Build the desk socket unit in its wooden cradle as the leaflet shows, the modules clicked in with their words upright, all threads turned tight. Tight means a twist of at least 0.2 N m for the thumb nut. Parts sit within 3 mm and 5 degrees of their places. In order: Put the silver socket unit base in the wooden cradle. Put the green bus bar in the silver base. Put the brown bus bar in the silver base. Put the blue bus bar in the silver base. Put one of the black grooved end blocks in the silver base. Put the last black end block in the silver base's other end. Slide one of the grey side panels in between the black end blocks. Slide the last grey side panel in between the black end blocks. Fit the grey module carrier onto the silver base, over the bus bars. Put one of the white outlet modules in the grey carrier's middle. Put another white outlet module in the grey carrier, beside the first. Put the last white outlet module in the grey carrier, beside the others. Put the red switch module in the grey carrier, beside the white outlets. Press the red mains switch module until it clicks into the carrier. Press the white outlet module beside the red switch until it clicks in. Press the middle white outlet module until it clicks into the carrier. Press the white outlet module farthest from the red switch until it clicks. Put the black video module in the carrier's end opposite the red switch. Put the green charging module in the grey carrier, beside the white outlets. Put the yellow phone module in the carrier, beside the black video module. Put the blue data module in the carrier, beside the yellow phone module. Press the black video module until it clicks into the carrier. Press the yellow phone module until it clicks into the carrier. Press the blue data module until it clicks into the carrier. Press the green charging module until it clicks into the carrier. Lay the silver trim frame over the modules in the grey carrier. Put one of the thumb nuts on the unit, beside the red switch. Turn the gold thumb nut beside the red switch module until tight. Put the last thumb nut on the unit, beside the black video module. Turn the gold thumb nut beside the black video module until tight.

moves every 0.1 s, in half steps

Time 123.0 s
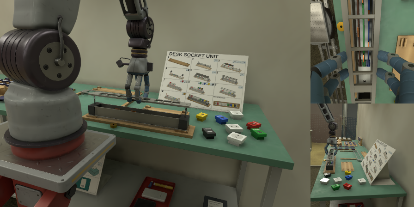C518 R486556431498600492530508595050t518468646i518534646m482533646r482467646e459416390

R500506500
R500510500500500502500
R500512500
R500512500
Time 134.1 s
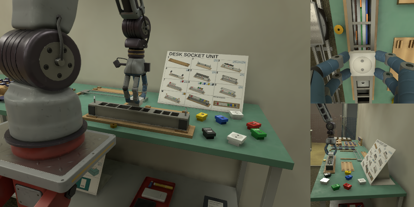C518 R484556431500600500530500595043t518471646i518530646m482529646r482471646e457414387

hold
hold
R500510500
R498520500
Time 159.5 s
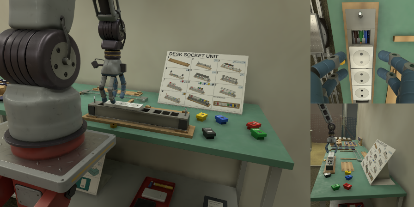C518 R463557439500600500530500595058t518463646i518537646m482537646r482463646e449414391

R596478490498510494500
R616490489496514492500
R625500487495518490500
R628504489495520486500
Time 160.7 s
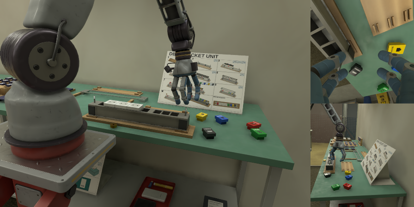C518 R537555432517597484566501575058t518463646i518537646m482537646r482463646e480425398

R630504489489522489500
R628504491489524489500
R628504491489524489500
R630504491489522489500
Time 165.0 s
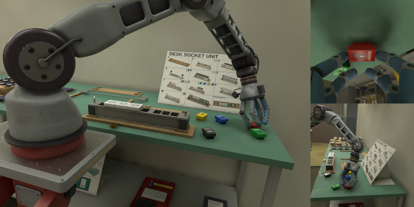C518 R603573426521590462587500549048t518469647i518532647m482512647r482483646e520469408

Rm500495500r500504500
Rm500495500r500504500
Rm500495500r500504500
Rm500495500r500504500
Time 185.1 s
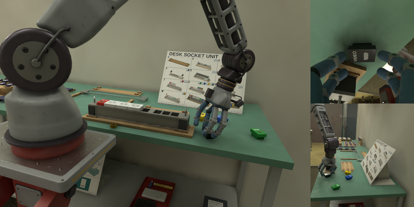C518 R547574408467594495516500401057t518463647i518536647m482536647r482463647e511443388

Rt500505500i500495500m500495500r500505500
Rt500505500m500495500
Rt500505500i500495500m500495500r500505500
Rt500505500i500495500m500495500r500505500
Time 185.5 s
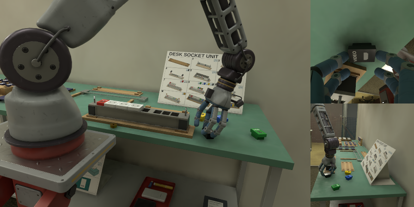C518 R547574408467594495516500401048t518468647i518532647m482532647r482468647e511443388

Rt500505500i500495500m500495500r500505500
Rt500499500i500500499m500495500r500505500
Rt500499500m500495500r500505500
Rm500495500r500505500
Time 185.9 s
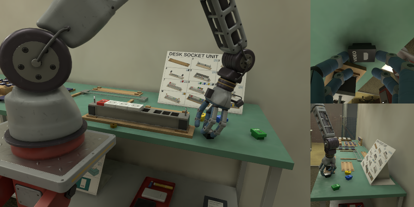C518 R547574408467594495516500401047t518469647i518532646m482525647r482474647e511443388

Rm500495500r500505500
Ri500501501m500495500r500505500
Rm500495500r500505500
Rm500495500r500505500
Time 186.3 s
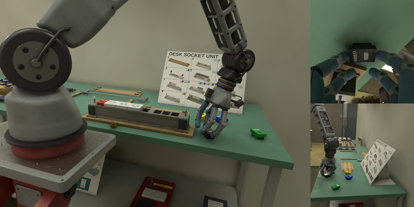C518 R547574408467594495516500401048t518469647i518533647m482519647r482480647e511443388

Rm500495500r500505500
Rm500495500r500505500
Rm500495500r500505500
Rm500495500r500505500
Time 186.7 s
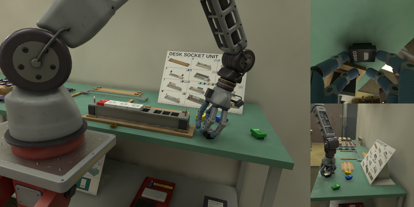C518 R547574408467594495516500401048t518469647i518533647m482514647r482486647e511443388

Rm500494500r500505500
Rm500494500r500505500
Rm500494500r500505500
Rm500494500r500505500
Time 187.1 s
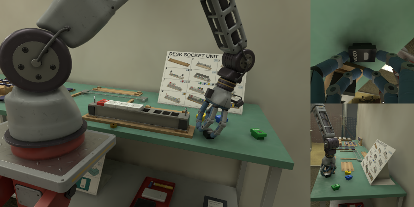C518 R547574408467594495516500401048t518469647i518533647m482507647r482491647e511443388

Rr500505500
Rt500508498i500489497m500490495r500509495
Rt500502500i500498500m500498499r500503499
Ri500498500m500496499r500504499
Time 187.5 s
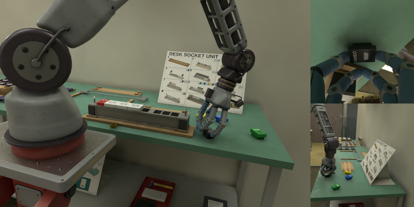C518 R547574408467594495516500401046t518470647i518531647m482506647r482493647e511443388

Rt500508498i500488498m500487494r500513495
Rt500516495i500477493m500477487r500523488
Rt500520494i500472491m500472483r500527484
Rt500519494m500473484
Rt500519494m500473484r500527484
R500492500
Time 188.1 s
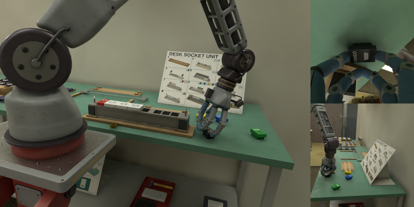C518 R547574408467594495516500401042t518472646i518530646m482504647r482494647e511443388

R500478500500502500500
R498458500500508500500
R498438500500516500500
R490420503500524500500
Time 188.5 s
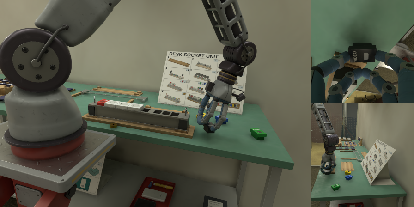C518 R547566408467594497511500401042t518472646i518530646m482504647r482494647e507439386

R476406509500528500500
R453410521500532500500
R426426532500532500500
R408452541500532500500
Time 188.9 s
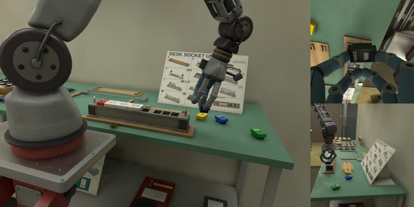C518 R538549412468595504490500401042t518472646i518530646m482504647r482494647e494427382

R400476544500532502500
R410504539500528502500
R430526530500518502500
R455538521500508500500
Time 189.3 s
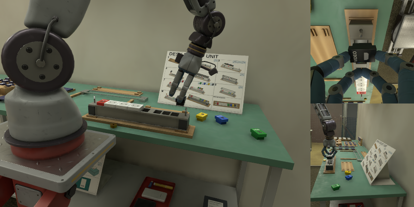C518 R520548420469595509471500404042t518472646i518530646m482504647r482494647e483421383

R478540509500504500500
R492528502
R500514500
R500504500
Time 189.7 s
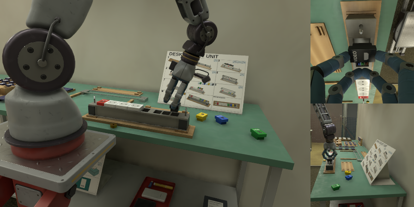C518 R517554421469595510470500405042t518472646i518530646m482504647r482494647e485423385

hold
R500500500
hold
R502508500500500502500
R502518500
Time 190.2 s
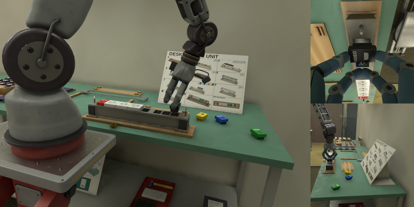C518 R518555421468594510470500405042t518472646i518530646m482504647r482494647e485423385

R502522502
R500520500
R500520500
R500518500
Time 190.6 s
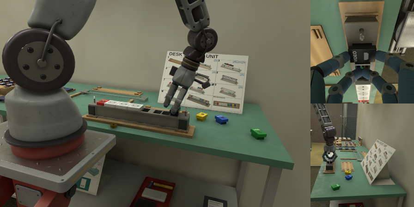C518 R518559421468594510470499405042t518472646i518530646m482504647r482494647e488425387

R500512500
R500508500
R500506500
hold
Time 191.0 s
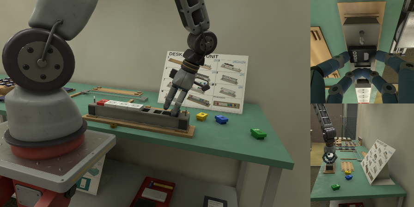C518 R518561421468594510470500405042t518472646i518530646m482504647r482494647e489426387

R500502500
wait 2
Rt500509498i500486497m500486493r500514493
Rt500501500i500499500m500499500r500501500
Rt500499500i500501500m500501500r500499500
hold
Rt500499500i500501500m500500499r500500499
Rm500500499r500499499
Rt500495500i500504500m500504500r500496500
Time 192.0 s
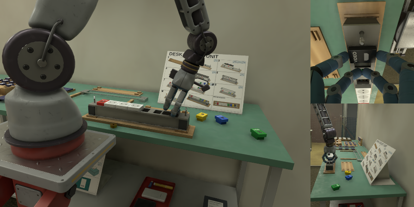C518 R518561421468594510470500405047t518469646i518533646m482507647r482492647e489426387

Rt500490500i500508500m500511500r500489500
Rt500488500i500510500m500518500r500483500
Rt500490500i500510500m500521500r500479500
Rt500495500i500506500m500519500r500481500
